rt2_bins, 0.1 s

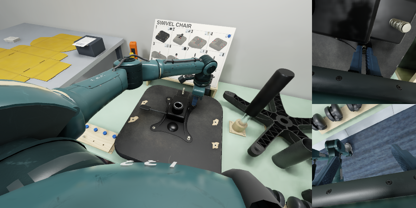R 268 -422 251, -1 0 -100, 0 -100 0, 110. L 578 111 108, 0 0 -100, 98 20 0, 10. Base. Head 32 48. Camera 96 41 587, 57 35 -74, 52 -85 0

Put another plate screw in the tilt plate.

0 128 128 128 128 128 128 0 128 128 126 128 128 128 255 128 128 128 128 128
